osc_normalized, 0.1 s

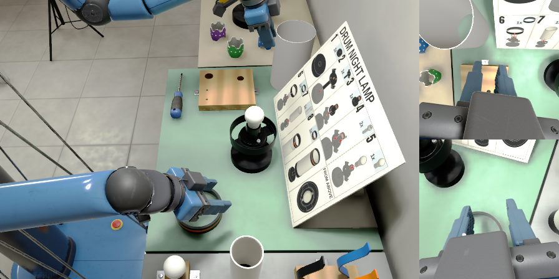R 507 -90 917, 62 34 -71, 49 -87 0, 50. L 648 301 1027, 34 12 -93, -16 -97 -19, 22. Base. Camera 525 -444 1554, -4 62 -78, 100 1 -5

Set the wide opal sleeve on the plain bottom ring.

[0.000, 0.000, 0.000, 0.000, 0.000, 0.000, -0.06, 0.045, 0.163, 0.005, -0.049, -0.097, 0.168, 0.53, 0.000, 0.000, 0.000]
